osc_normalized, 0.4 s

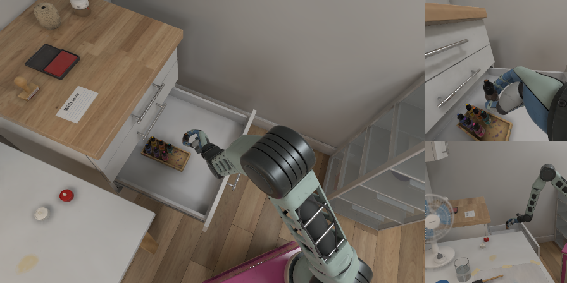R 894 155 664, 49 64 -59, 80 -60 0, 21, tips 13 21 104, 20 55 105, 6 55 106, -8 36 47, -18 35 43. Camera 428 324 1631, 39 -24 -89, -37 -92 9

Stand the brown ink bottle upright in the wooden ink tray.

[-0.114, 0.078, -0.450, -0.014, 0.005, 0.000, 0.85, 0.000, 0.000, 0.000, 0.000, 0.000, 0.000, 0.000, 0.000, 0.000, 0.000, 0.000, 0.000, 0.000, 0.000, 0.000]
